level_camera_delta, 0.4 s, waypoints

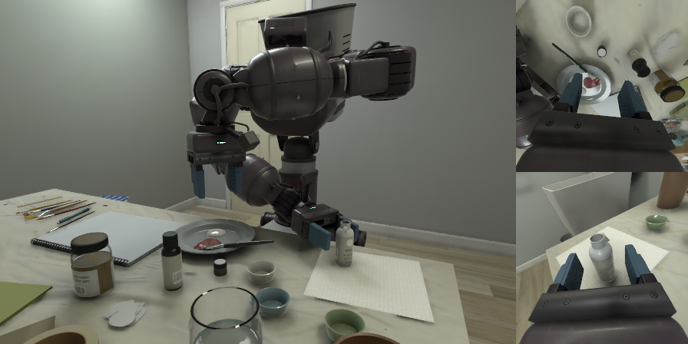R 166 261 597, 51 11 -86, -86 0 -51, 68. L -77 144 553, 0 100 -1, -89 -1 -46, 58. Camera 318, 0 20 98, 100 1 0

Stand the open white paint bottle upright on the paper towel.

R480460535500500500500 L500501500500500500500
